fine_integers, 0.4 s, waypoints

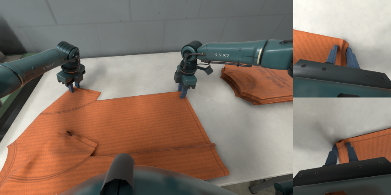R 540 -242 814, -1 1 -100, -100 0 1, 27. L 654 260 816, 17 27 -95, 84 -54 -1, 28. Base. Head -9 46. Camera 108 -12 1259, 69 -10 -72, -15 -99 0
53961,-24162,81416,-22207,22204,151,2739,65378,26029,81633,-25875,-14226,-4168,2763,0,0,0,-1500,8003

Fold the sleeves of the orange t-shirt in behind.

53527,-24199,81125,-22215,22215,96,2140,65076,26248,81342,-25911,-14324,-4099,2134,-13,-1,0,-1483,8023
